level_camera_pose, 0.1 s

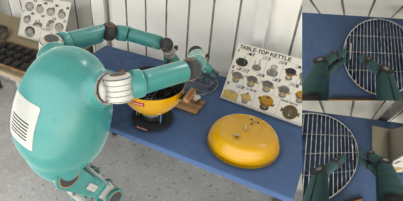R 317 925 1534, 43 84 32, 83 -24 -50, 30, tips 0 -24 145, 12 23 147, -12 23 147. L 135 924 1640, 26 87 42, 86 -1 -51, 29, tips 0 24 145, 12 -23 147, -12 -23 147. Base. Camera 987, 0 57 82, 100 1 0
R579731633543584532583476450030t500500500i500500500m500500500 L534731660526587542586499449029t500500500i500500500m500500500 B500500500

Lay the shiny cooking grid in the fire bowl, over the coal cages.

R581734634543584532583476450023t500504500i500495500m500495500 L534733661526587542586499449023t500496500i500506500m500505500
